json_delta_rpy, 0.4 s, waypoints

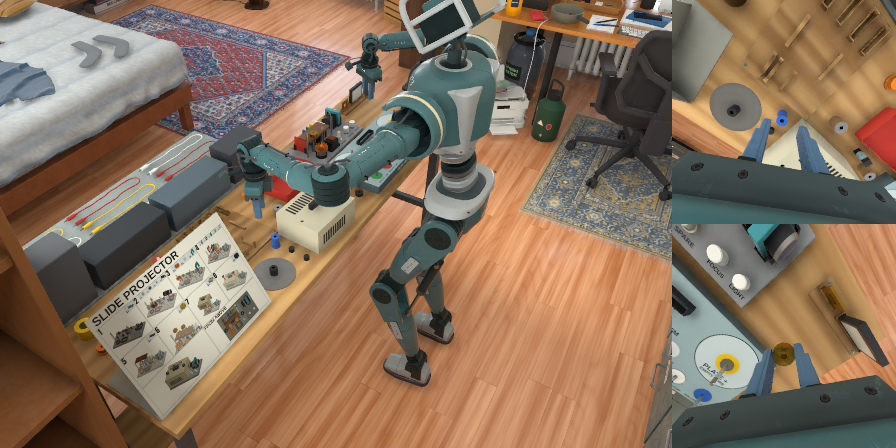R 481 -352 110, 1 0 -100, 89 -45 0, 28. L 389 467 150, 0 0 -100, 46 -89 0, 37. Base. Camera -457 1410 1201, 39 -63 -67, -85 -52 -1

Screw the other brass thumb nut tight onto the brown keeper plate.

{"right": {"position": {"x": 11.7, "y": 134.4, "z": 27.0}, "rotation": {"roll": 0.2, "pitch": 0.0, "yaw": 28.3}, "grip": 0.00}, "left": {"position": {"x": -0.1, "y": 0.0, "z": 0.4}}}
